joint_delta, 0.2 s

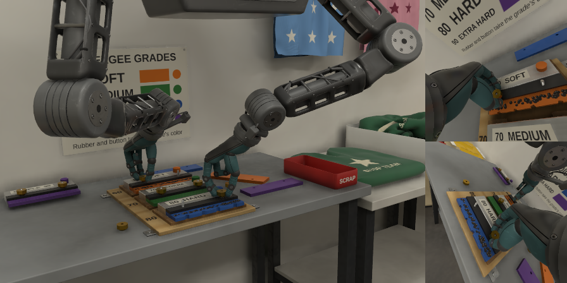R joints -40 32 -61 119 -53 -49 55, 51 -18 901, 0 0 -100, 87 50 0, 17, tips 16 30 124, 23 63 125, 6 62 125, -10 40 64. L joints -16 20 -50 113 -34 -73 70, 289 67 901, 0 0 -100, -98 -20 0, 23, tips 14 -28 124, 24 -66 125, 6 -65 125, -11 -44 55. Torso joints 576. Base. Camera -773 578 1236, 80 -56 -21, -58 -82 -3

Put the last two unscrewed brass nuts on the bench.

R640589422534736563243485t500510498i499495499m500495499r500500497 L567626452534656638330499t501498500i500501500m500501501r501503506 B500500500
